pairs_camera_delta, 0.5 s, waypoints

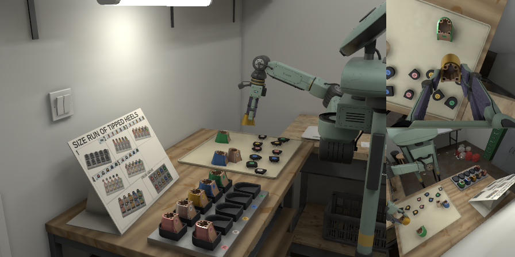R 272 -65 1828, -15 94 31, 16 -29 94, 42. Base. Camera 1451, -2 -96 -29

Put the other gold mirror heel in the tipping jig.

position x=-47 y=+49 z=-199 rotation rx=-0.7 ry=+5.5 rz=-1.2 grip=-11
